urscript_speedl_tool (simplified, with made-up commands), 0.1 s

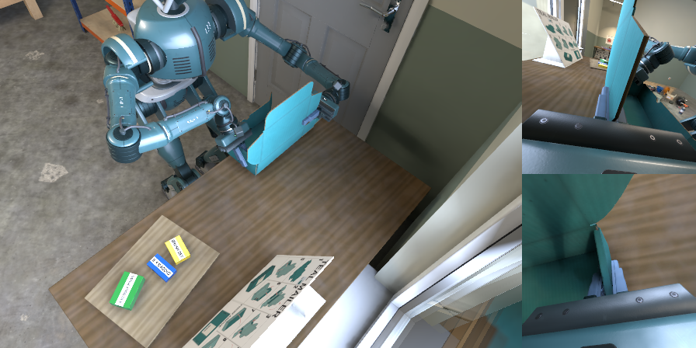R 0 956 706, 43 81 -41, -70 1 -72, 11. L 190 874 825, -69 2 -72, -72 -1 69, 3. Base. Camera 986, 4 82 57, 100 -5 0

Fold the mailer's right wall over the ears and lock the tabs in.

right: speedl(in_tool([-0.031, -0.003, 0.033, 0.00, 0.00, 0.00]), a=5)
right: rq_move(232)
left: speedl(in_tool([0.000, 0.000, 0.000, 0.00, 0.00, 0.00]), a=5)
left: rq_move(255)
set_base([0.000, 0.000, 0.00])
